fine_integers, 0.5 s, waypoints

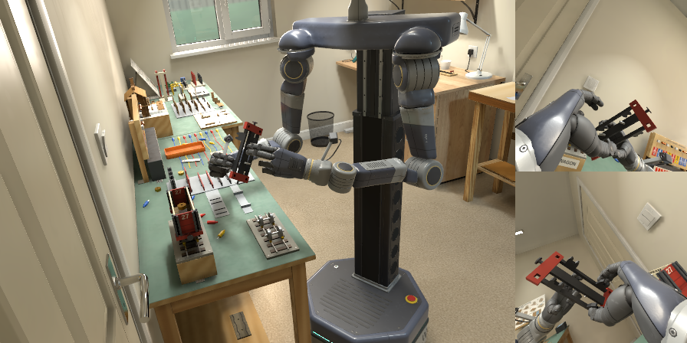R 470 -156 226, 2 100 6, 81 -5 59, 52, tips 15 14 124, 24 81 125, 7 81 125, -10 42 56, -22 42 51. L 448 -72 271, 0 -100 -9, -82 5 -57, 76, tips 15 -2 124, 24 -92 126, 6 -92 125, -10 -40 66, -21 -39 60. Base. Camera 1193 668 719, -63 -65 -43, -67 73 -11
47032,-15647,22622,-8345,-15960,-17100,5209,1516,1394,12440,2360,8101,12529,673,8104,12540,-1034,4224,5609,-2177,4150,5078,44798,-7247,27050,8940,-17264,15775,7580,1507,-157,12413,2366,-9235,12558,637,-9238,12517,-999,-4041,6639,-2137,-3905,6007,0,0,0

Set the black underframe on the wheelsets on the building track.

47032,-15423,22924,-8213,-15551,-17184,3744,1816,4394,11740,2235,6637,12331,628,6531,12203,-1056,4246,5584,-2120,4106,5160,44794,-8282,26901,8976,-17259,15798,7614,1522,-133,12411,2360,-9270,12496,632,-9254,12519,-1007,-4048,6583,-2130,-3909,5968,-8,26,2
